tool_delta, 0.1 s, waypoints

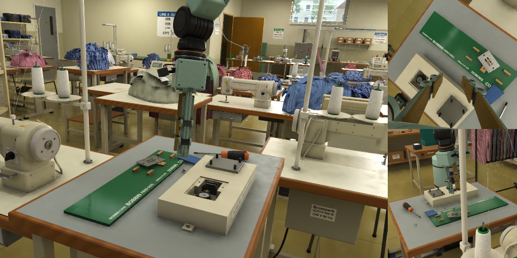R -19 298 848, -5 99 -14, -16 13 98, 64. Base. Camera 417, 2 28 96, 100 -5 0

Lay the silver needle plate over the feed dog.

R536562511503511463500 B500500500
